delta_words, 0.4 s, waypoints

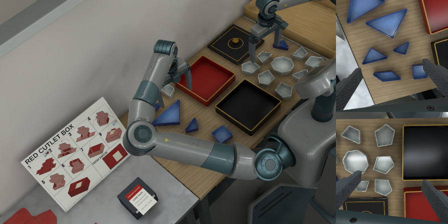R 226 1298 1230, 0 100 0, -82 0 -57, 128. L -162 1261 1003, 0 100 0, 82 0 57, 128. Base. Camera 2419, -12 80 59, 99 15 0

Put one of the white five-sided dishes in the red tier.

R left 21 down 59 away 46 cw 17 close 80 L left 13 down 39 near 16 ccw 21 close 79 B500500500
